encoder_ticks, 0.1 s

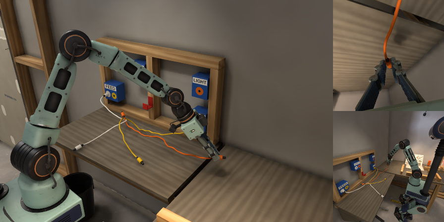R joints -6 28 -37 107 0 19 29, 547 -313 137, 34 -45 -82, 80 60 0, 16. Torso joints 299. Camera -233 -777 776, 66 60 -45, 66 -75 -1
1978,2364,1622,3271,2050,2265,2383,16,299

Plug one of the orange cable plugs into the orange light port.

2059,2358,1654,3254,2063,2270,2334,0,299
